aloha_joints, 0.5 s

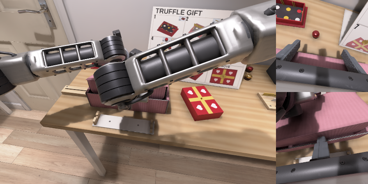R joints 105 -3 -106 108 -118 84 114, 412 81 892, 64 2 -77, 3 -100 0, 0. L joints 76 36 -81 101 -140 75 69, 581 134 876, 68 0 -73, 2 -100 1, 109. Torso joints 323. Base. Head 9 45. Camera 120 13 1199, 70 11 -70, 16 -99 0
[1.322, 0.634, -1.408, 1.765, -2.448, 1.308, 1.206, 1.00, 1.833, -0.047, -1.849, 1.878, -2.068, 1.459, 1.982, 0.00, 0.323, 0.000, 0.000, 0.000, 0.161, 0.779]

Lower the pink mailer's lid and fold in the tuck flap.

[1.315, 0.638, -1.414, 1.773, -2.461, 1.300, 1.208, 1.00, 1.855, -0.013, -1.835, 1.970, -2.058, 1.495, 2.014, 0.00, 0.323, 0.000, 0.000, 0.000, 0.160, 0.779]
